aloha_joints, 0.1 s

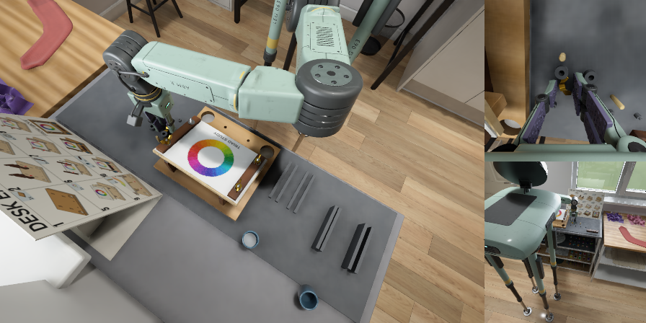R joints -32 104 93 113 78 83 -91, 638 -189 806, 0 0 -100, 20 -98 -1, 26. Torso joints 593. Base. Camera 807 169 1375, -34 -18 -92, -57 82 5
[-0.558, 1.807, 1.619, 1.972, 1.369, 1.441, -1.594, 0.22, 0.593, 0.000, 0.000, 0.000]

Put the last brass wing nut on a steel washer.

[-0.558, 1.807, 1.618, 1.972, 1.368, 1.442, -1.594, 0.09, 0.592, 0.000, 0.000, 0.000]
